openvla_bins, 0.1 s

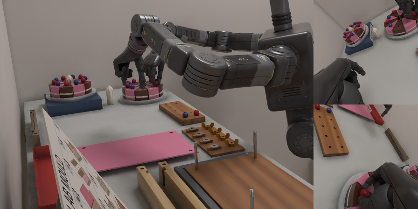R -1 -92 1777, 3 96 29, -53 27 -81, 6, tips 15 33 124, 15 64 125, 6 45 63, -10 41 56, -22 41 51. L -79 -69 1432, 7 96 28, 67 16 -73, 53, tips 15 -1 124, 15 -93 125, 6 -44 74, -10 -40 66, -21 -39 59. Base. Camera 1337, -7 -96 -28

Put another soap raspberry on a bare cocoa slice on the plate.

128 128 128 128 128 128 28 128 125 128 128 130 128 128 128 129 128 128 128 128 128 128 128 128 128 128 128 128 140 128 128 128 128 128 128 128 128 128 128 128 128 128 128 128 128 128 128
